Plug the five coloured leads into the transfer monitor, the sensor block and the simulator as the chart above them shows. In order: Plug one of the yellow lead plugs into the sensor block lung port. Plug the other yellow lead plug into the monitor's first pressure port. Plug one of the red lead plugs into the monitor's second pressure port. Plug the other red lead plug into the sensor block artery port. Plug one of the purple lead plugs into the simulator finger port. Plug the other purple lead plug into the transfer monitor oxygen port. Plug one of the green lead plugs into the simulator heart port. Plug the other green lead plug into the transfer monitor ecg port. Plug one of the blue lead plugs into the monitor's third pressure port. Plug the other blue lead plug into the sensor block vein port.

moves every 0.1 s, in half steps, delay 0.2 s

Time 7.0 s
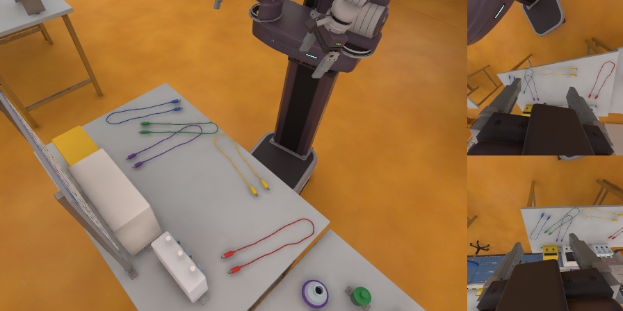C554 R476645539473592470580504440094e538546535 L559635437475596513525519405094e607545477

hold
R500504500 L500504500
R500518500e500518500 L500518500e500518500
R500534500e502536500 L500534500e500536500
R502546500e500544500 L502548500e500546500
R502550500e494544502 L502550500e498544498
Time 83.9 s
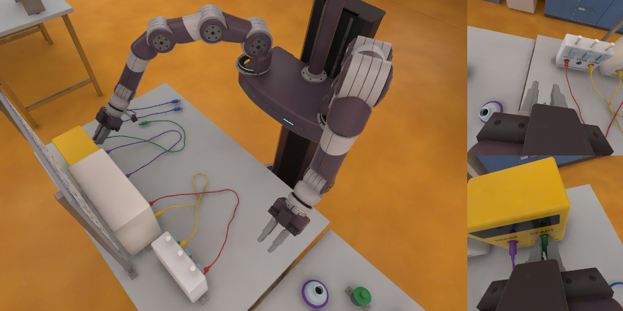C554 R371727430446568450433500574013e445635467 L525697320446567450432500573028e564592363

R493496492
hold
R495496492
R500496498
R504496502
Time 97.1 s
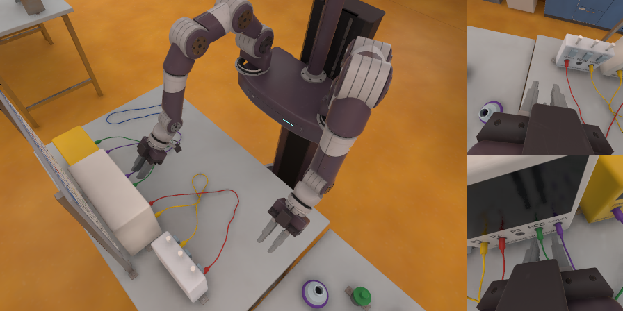C554 R421719393442571461444501583028e475613434 L525698319446567450432500573028e564592363

R502494590502570502500
R502498590502570502500
R502498590502570502500
R502500590502570502500
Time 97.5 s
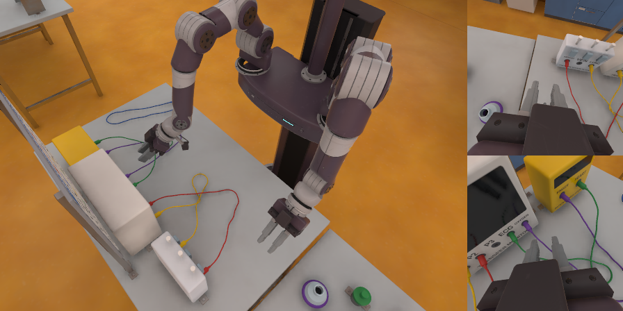C554 R421717411430571492490501600028e478611432 L525698319446567450432500573028e564592363

R504500588502570502500
R507500587504570502500
R508500589504570502500
R510500589502570502500
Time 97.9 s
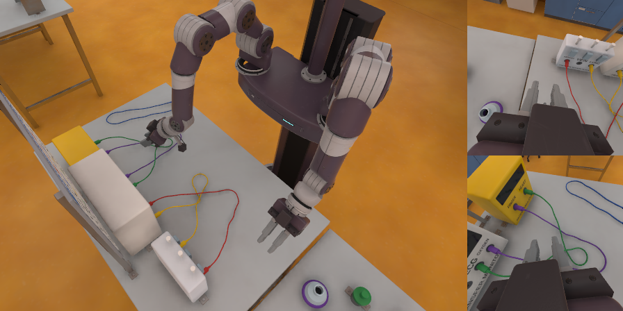C554 R422717429434570528539501592028e475612430 L525698319446567450432500573028e564592363

R511500587502572502500
R511500583502570500500
R513500583502570500500
R515498581504570500500
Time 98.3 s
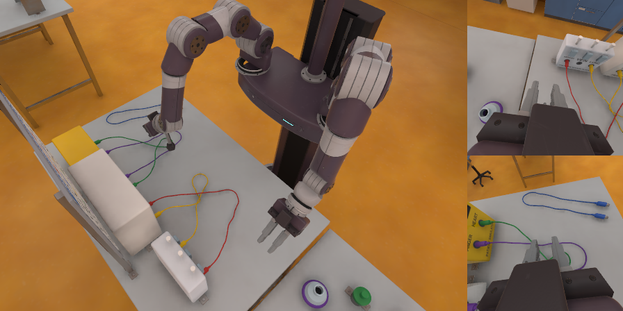C554 R423717447455569557579500561028e468615433 L525698319446567450432500573028e564592363

R515498579504568500500
R515500577502568500500
R513500575502568500500
R513500573502568500500
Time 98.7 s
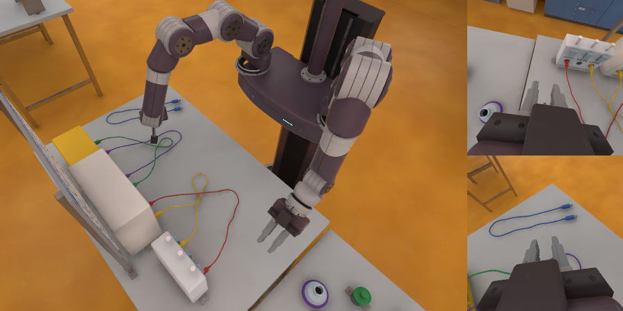C554 R426717464489567573599500515028e459619441 L525698319446567450432500573028e564592363

R516502571502568500500
R514504569502568500500
R512506567504566498500
R512510565502566498500
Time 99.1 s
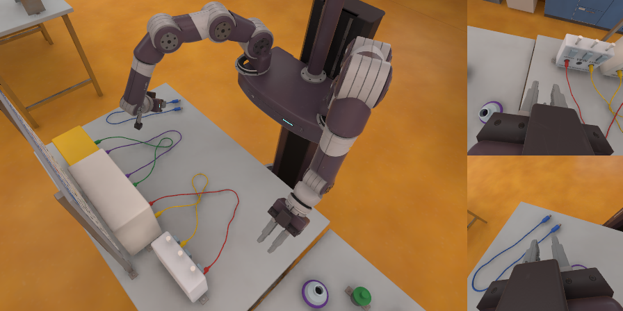C554 R428718479527567569593500464028e449624455 L525698319446567450432500573028e564592363

R512516561502566500500
R510520557502562500500
R509524549502556498500
R508524539502544498500
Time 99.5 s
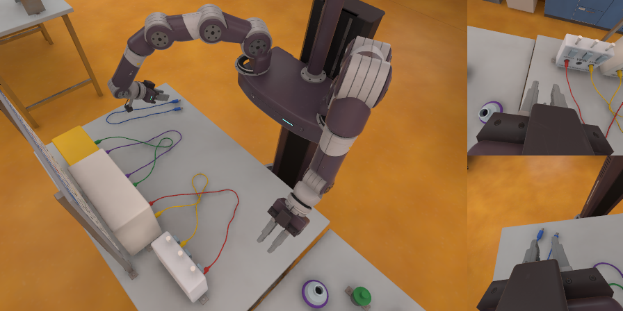C554 R430721493557566549565500424028e443634472 L525698319446567450432500573028e564592363

R506522528500530500500
R505516518500516500500
R503510512
R504506506
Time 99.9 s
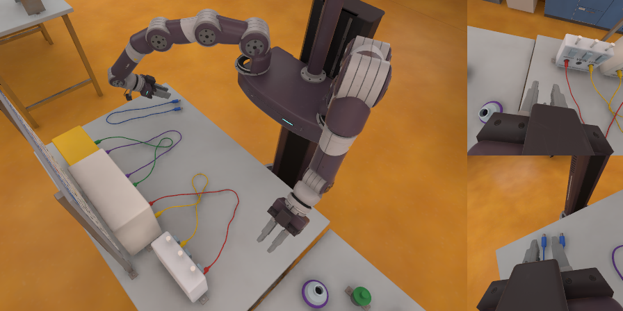C554 R431726501570565530539499408028e442644482 L525698319446567450432500573028e564592363

R502502504
hold
hold
hold
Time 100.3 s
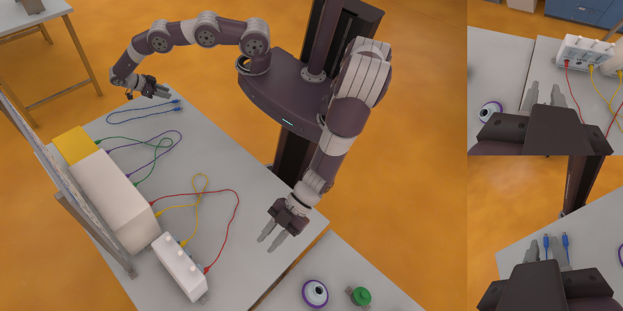C554 R431727502571564530539500408028e442645483 L525698319446567450432500573028e564592363

hold
hold
R504496498
hold
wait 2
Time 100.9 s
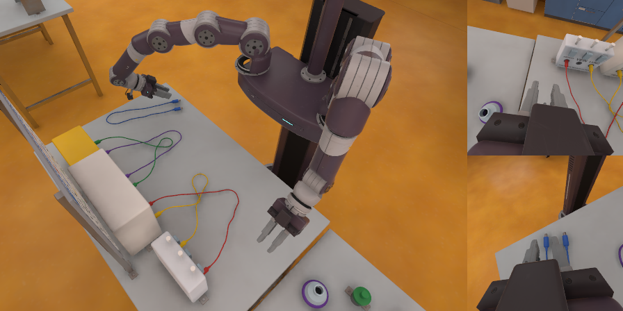C554 R431727502570564530539500408028e442645482 L525698319446567450432500573028e564592363

R510520507500498502500
R519542511
R525550512
R523544509500498502500
R516530507
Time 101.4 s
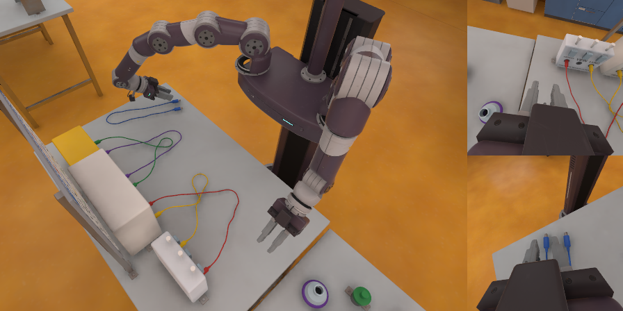C554 R434734503570565530540500408028e442649483 L525698319446567450432500573028e564592363

R510516505
R506508502
hold
hold
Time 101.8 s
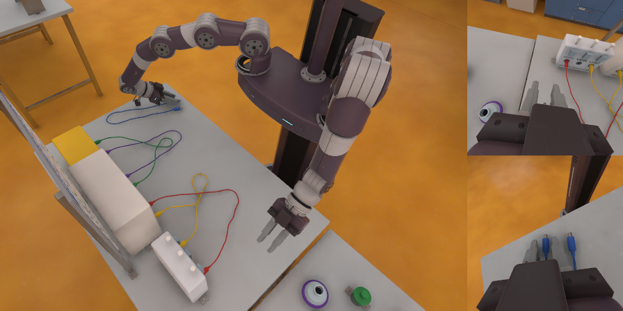C554 R436739504569565531541500409028e443651484 L525698319446567450432500573028e564592363

R502498500
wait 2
R502498500500500500472
R500500502
hold
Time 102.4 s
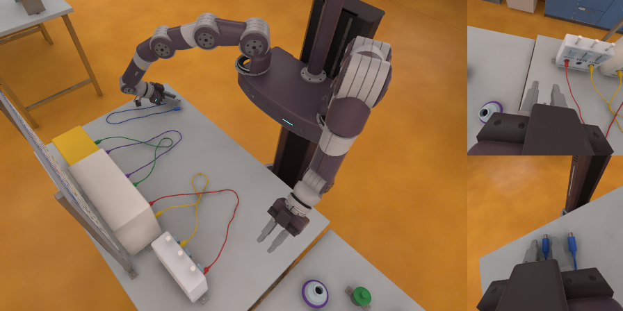C554 R437740504569565531541500409027e443651484 L525698319446567450432500573028e564592363

hold
hold
hold
hold
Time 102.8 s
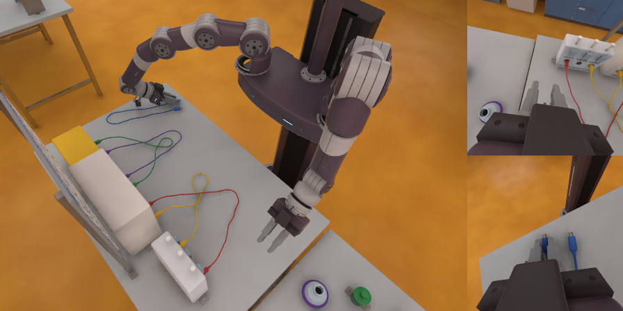C554 R436740505569565531541500409013e443652484 L525698319446567450432500573028e564592363

R502476494
R503452488500496500500
R501436480500480500500
R502432474500460500500
R498434462502444498500
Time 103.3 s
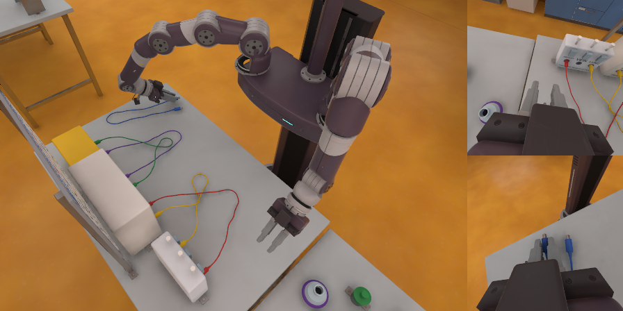C554 R436732502567565535547500411013e443642481 L525698319446567450432500573028e564592363

R497444450502436498500
R496458440500434498500
R496470432500434500500
R497482428500436500500
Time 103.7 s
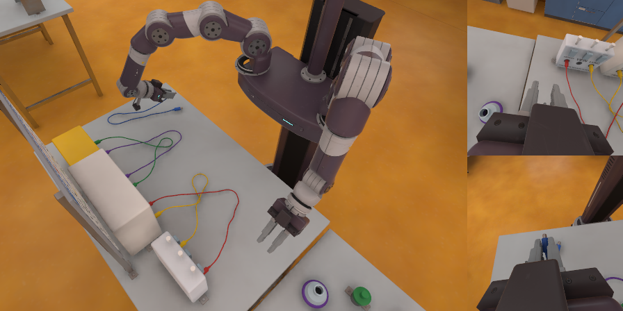C554 R435721492545565562581500441013e447626464 L525698319446567450432500573028e564592363

R497490426500434500500
R495496424500434500500
R493496421498434500500
R493496421498436498500
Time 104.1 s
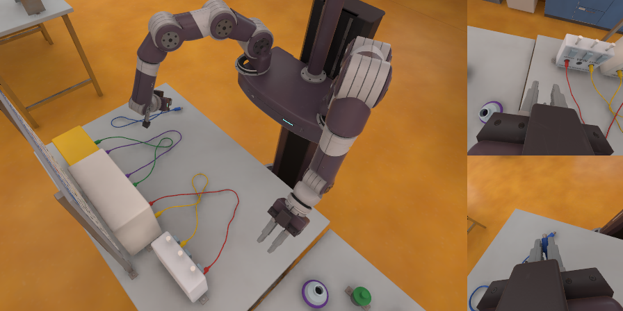C554 R434718474505564576600501493013e456620446 L525698319446567450432500573028e564592363

R495498420500436498500
R493498417500434500500
R493496415498434500500
R495498416498434500500
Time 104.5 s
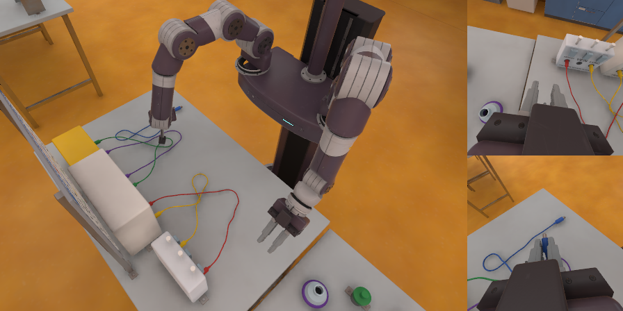C554 R433718458473564572594500535014e468617433 L525698319446567450432500573028e564592363

R495498414498434500500
R496498412500434500500
R498498412500434500500
R498496410498432500500
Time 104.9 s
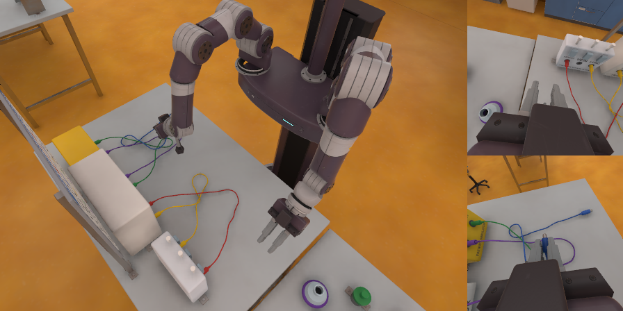C554 R432718436440564547561499579014e478615425 L525698319446567450432500573028e564592363

R500498410498434500500
R500498410498434500500
R500496406498432500500
R502496406498432500500
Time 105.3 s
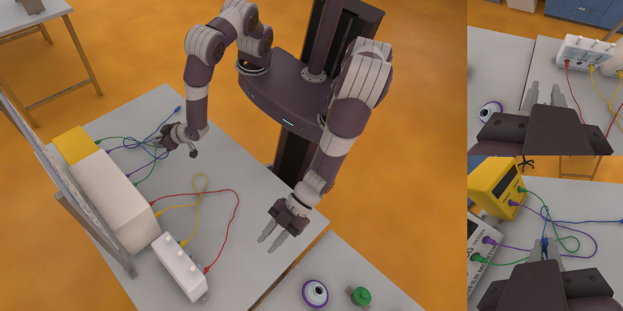C554 R432718419426565518523499597014e485614423 L525698319446567450432500573028e564592363

R504498408498434500500
R502498408498434498500
R500496408498434498500
R497498414498436500500
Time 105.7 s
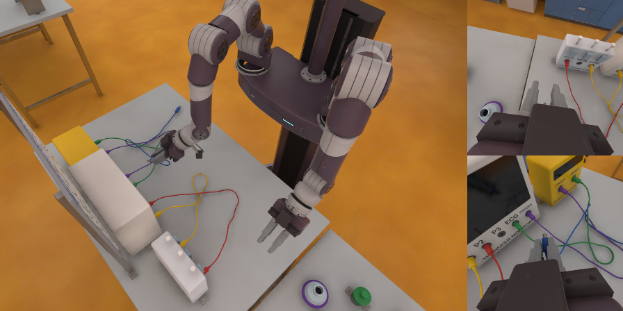C554 R433717396428565476468499595014e486614425 L525698319446567450432500573028e564592363

R495500424498442500500
R490500441498456498500
R485498459498470498500
R483498477498484500500
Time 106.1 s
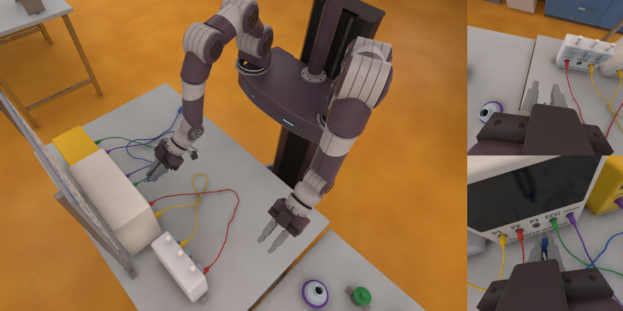C554 R433718381441565453437499578014e481615427 L525698319446567450432500573028e564592363

R487498489
R490498495
R494498498
hold
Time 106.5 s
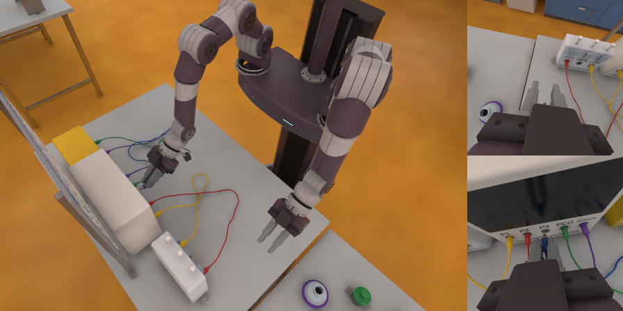C554 R430718377444565449432499573014e479617428 L525698319446567450432500573028e564592363

hold
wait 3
R498498506
hold
hold
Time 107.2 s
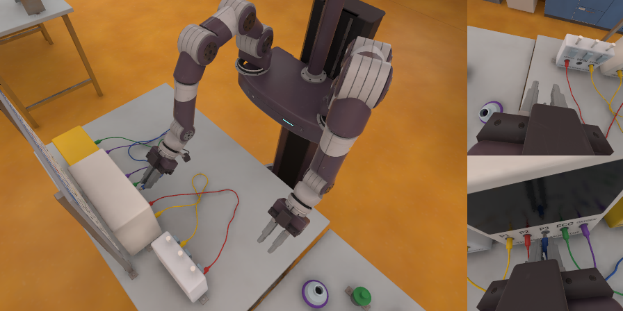C554 R430718377444565449432499573014e479617428 L525698319446567450432500573028e564592363

hold
R500512500
R498526498498498502500
R494534496496496504500
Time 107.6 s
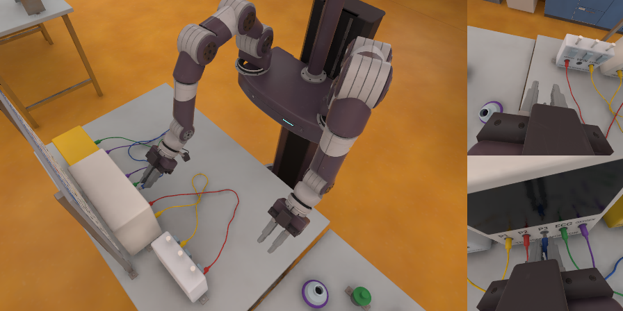C554 R429719377444565449432499573014e478618428 L525698319446567450432500573028e564592363

R492534496
R492522494498498502500
R492510494
R492502494
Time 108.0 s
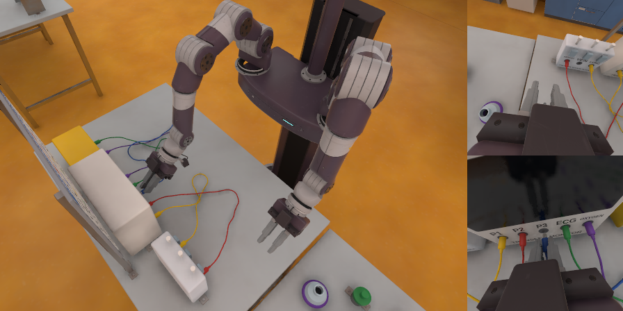C554 R428726376444563446431499572014e476625426 L525698319446567450432500573028e564592363

R490500493
R490498493
R492498494
R488498493
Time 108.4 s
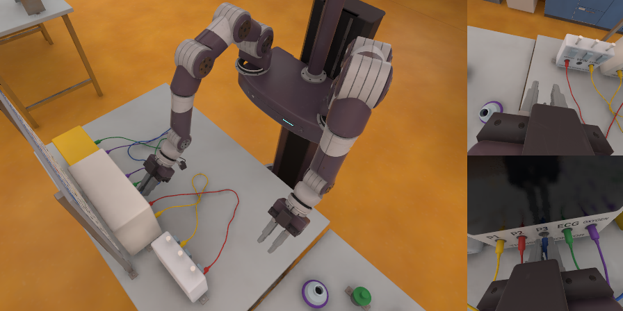C554 R426727374444563446430499572014e475627426 L525698319446567450432500573028e564592363

R487498491
R487498491
R487498491
R485498489
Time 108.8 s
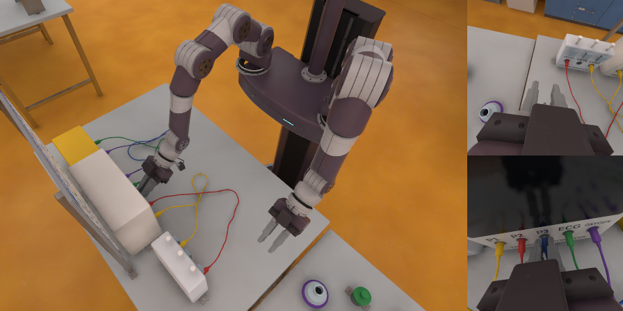C554 R425727373445564446430499572013e475627426 L525698319446567450432500573028e564592363

R483496487
hold
hold
hold
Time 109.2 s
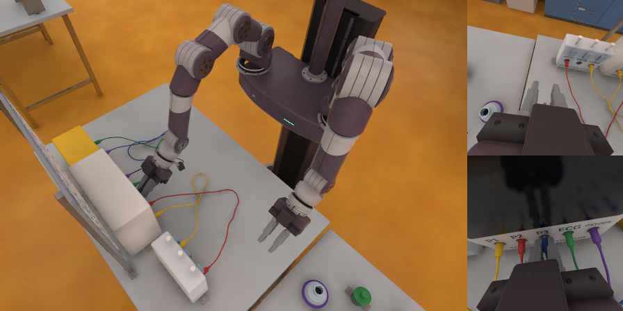C554 R424727372445564447430499572014e475628425 L525698319446567450432500573028e564592363

hold
R496496500
R502496504
hold
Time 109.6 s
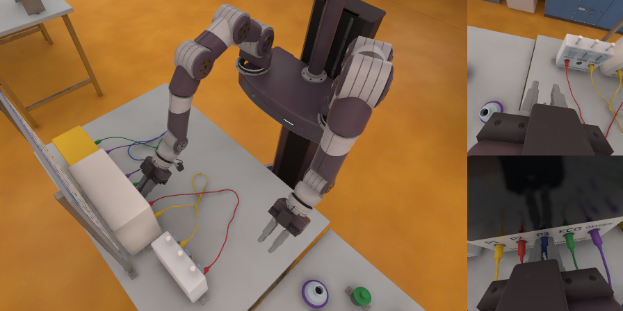C554 R424727372445564447430500572013e475628425 L525698319446567450432500573028e564592363

R502496504
hold
hold
R502498502500500500500
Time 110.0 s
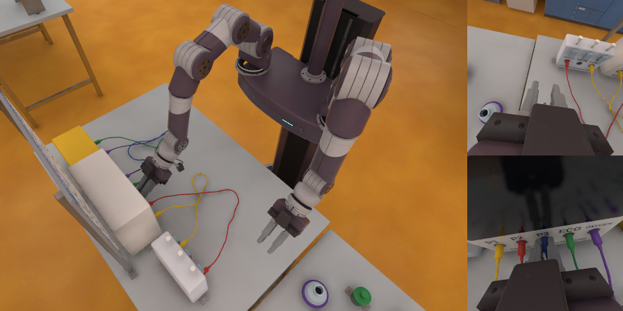C554 R424727372444563446430500572013e475627426 L525698319446567450432500573028e564592363

hold
hold
hold
R502498504500500500515 L514480497
R504496506 L531460492
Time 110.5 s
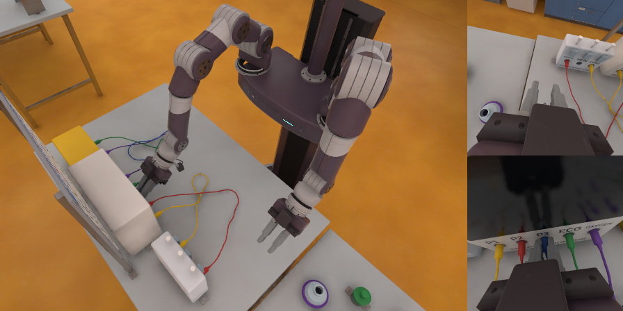C554 R424727372444563446430499572013e475627426 L525698319446567450432500573028e564592363

R513480517498500502500 L547440487500498500500
R522466529498504502500 L557424482500494500500
R525458548500516500500 L565414480500492500500
R524462566500530500500 L568412478500490500500
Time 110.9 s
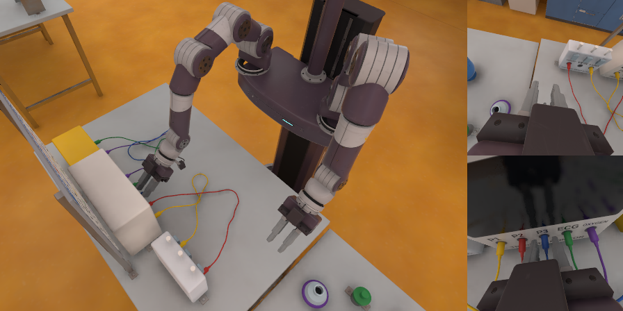C554 R427723376443563447431500573028e476623427 L534686316446567449431500572028e573583368

R519470581500546500500 L564418478498490500500
R510482589500558498500 L551432481498492500500
R506490595502566498500 L537452486
R504494598502568500500 L525468492
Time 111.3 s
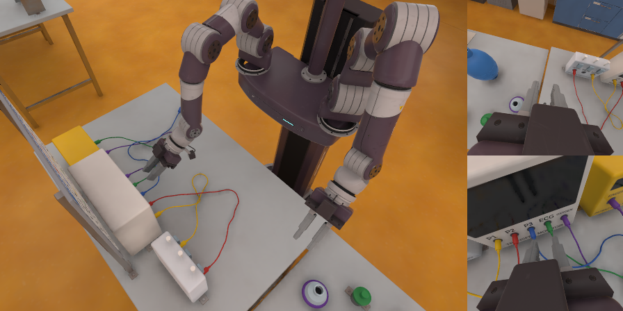C554 R431717392431563465456501590028e483615427 L547669312449566445426500568028e581573379

R506498601502568500500 L512484497500498500500
R508500601502568500500
R508500603500568498500
R510502601500568498500
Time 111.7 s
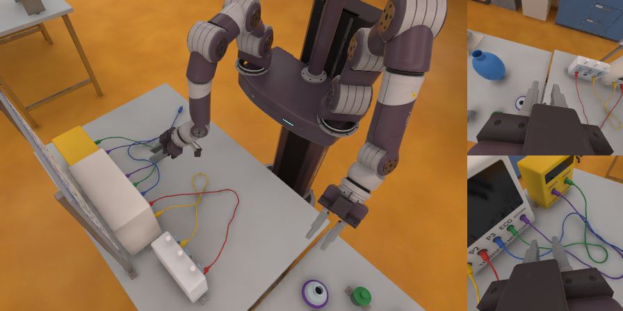C554 R432717415424564507509500600028e486613425 L550666310450566444425500567028e583571381

R510500601500568500500
R512500601502568500500
R514500599500568498500
R516500597500568498500
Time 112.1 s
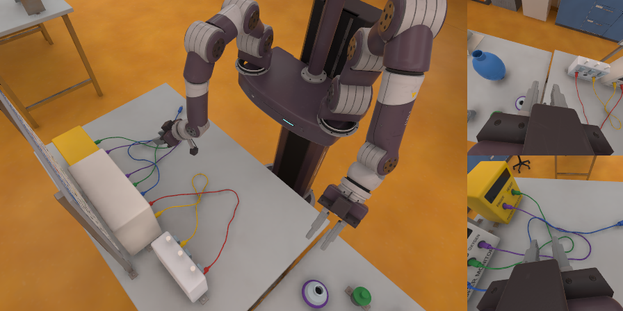C554 R434717433434565537549501587028e482613425 L550665310450566444425500567028e583571381

R518502595500566498500
R518502593500566500500
R518502593500568500500
R518506591500568500500
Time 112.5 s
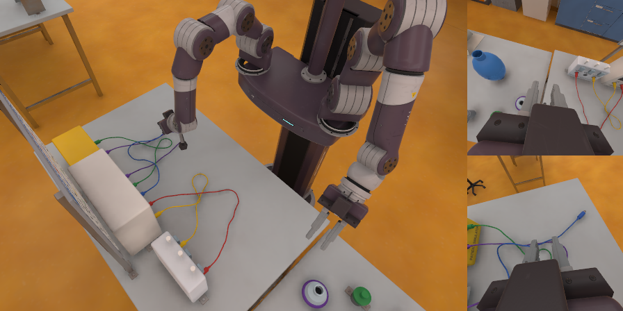C554 R437718455463566565587500549028e474614430 L550665311450566444425500567028e583571381

R518512589498568500500
R521518585498566500500
R517524575498560500500
R516526563500554500500
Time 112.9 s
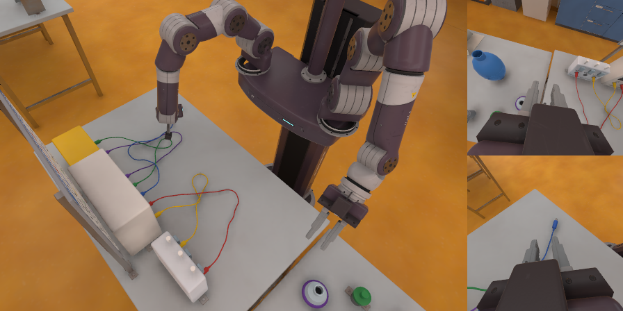C554 R440720471494567574600501508028e463617441 L550665311450566444425500567028e583571381

R513526549500540500500 L502498502
R508522533500524500500
R505516522500512500500
R503510514
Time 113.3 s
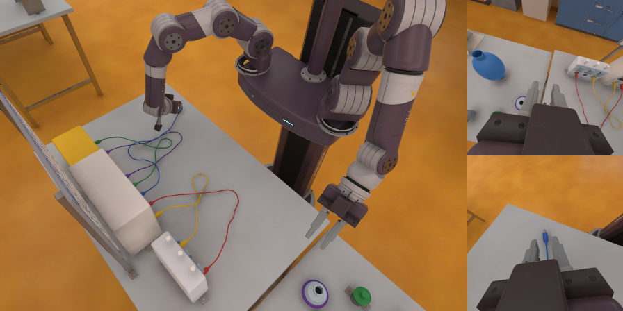C554 R443726482517567572597500477028e455623450 L550665311450566444425500567028e583571382

R502504506
R502502504
hold
hold
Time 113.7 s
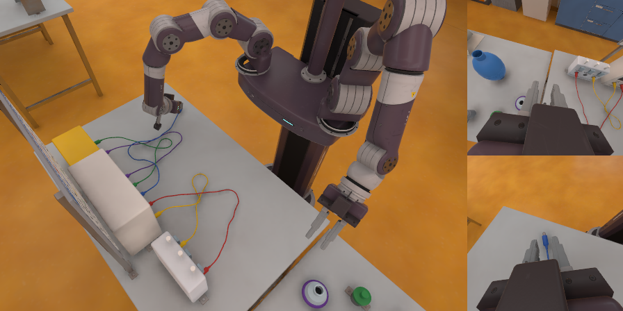C554 R443728484518567572597500475028e454624451 L550665311450566444425500567028e583571382

hold
hold
hold
R502498500
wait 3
R501520510
R503542520500498500500
R504550526500496500500
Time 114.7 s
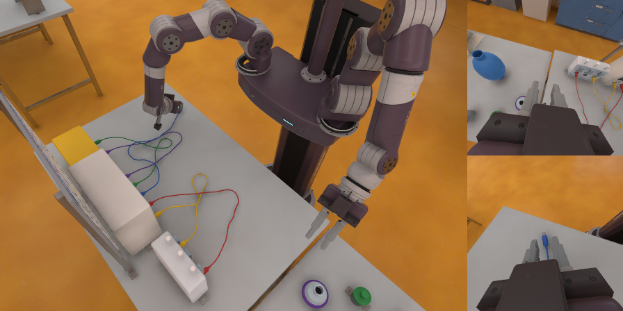C554 R443729485518567572597500476028e453626452 L550665311450566444425500567028e583571382

R504544524500494500500
R503530516
R503516508
R502508504
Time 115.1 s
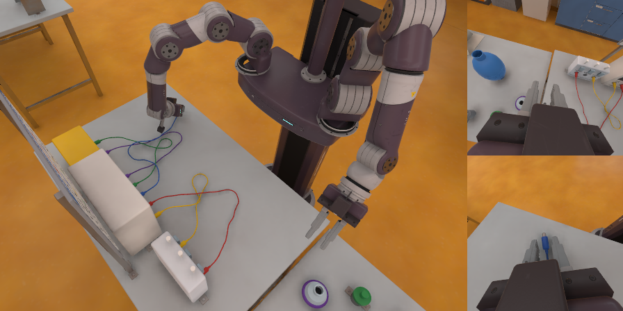C554 R443738489517567573598499478028e451634454 L550665311450566444425500567028e583571382

R502504504
hold
hold
hold
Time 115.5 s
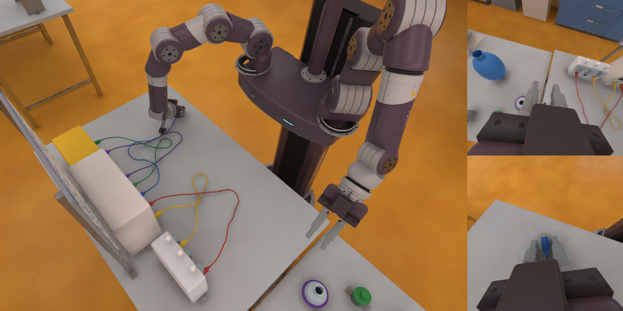C554 R444740490516567573598500478028e451635454 L550665311450566444425500567028e583571382

R502500502498500502472
hold
R502500502500498500500
hold
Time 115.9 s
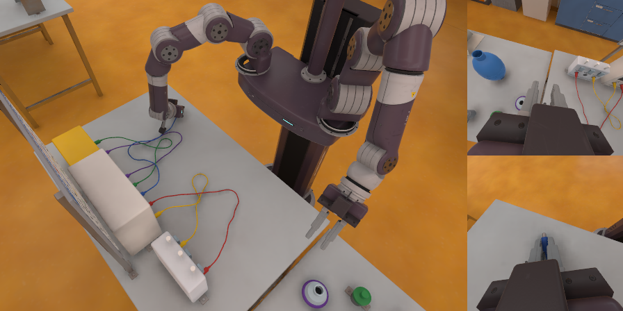C554 R443740490516568572598500478013e451635454 L550665311450566444425500567028e583571382

R502500502
hold
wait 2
R504476496
R505450488500498500500
